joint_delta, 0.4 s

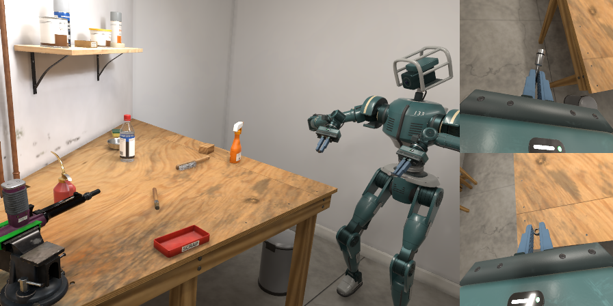R joints 52 55 -49 127 -137 79 49, 505 -204 176, 70 13 -70, 17 -98 0, 13. L joints 74 58 -73 126 -129 73 57, 502 192 180, 66 -14 -74, -20 -98 0, 6. Torso joints 461. Base. Camera 1981 850 636, -62 -73 -28, -77 63 8

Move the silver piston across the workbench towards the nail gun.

R500500500500500500500494 L500500500501499500501494 B544561488
